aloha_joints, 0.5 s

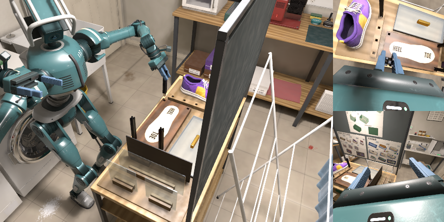R joints 45 69 31 141 -96 86 17, 331 -297 493, 96 27 -8, 28 -90 34, 110. L joints 85 70 -70 123 -109 83 52, 476 290 213, 54 -1 -84, 0 -100 0, 18. Torso joints 386. Base. Camera 961 -726 1028, -31 66 -69, 89 45 2
[1.480, 1.223, -1.229, 2.152, -1.909, 1.444, 0.911, 0.16, 0.789, 1.208, 0.538, 2.466, -1.679, 1.502, 0.299, 1.00, 0.386, 0.000, 0.000, 0.000]

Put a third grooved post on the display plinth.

[1.451, 1.232, -1.242, 2.165, -1.938, 1.417, 0.923, 0.00, 0.788, 1.207, 0.539, 2.466, -1.679, 1.503, 0.299, 1.00, 0.386, 0.000, 0.000, 0.000]
